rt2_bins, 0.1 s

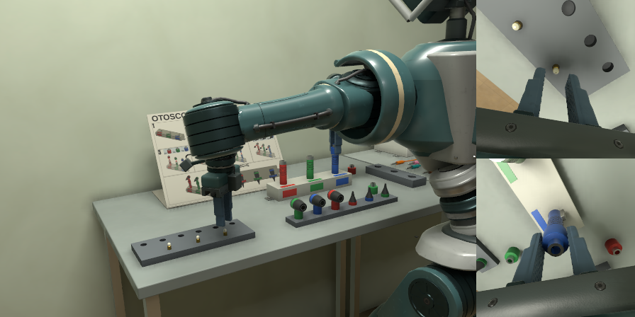R 499 -76 922, 1 0 -100, 96 -28 1, 28. L 299 415 859, 0 0 -100, 62 -79 1, 26. Base. Camera -587 796 1248, 87 -42 -24, -44 -89 -5

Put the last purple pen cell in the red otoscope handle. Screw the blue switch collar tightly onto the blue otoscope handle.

0 128 128 128 128 128 127 208 128 128 128 128 128 128 195 128 128 128
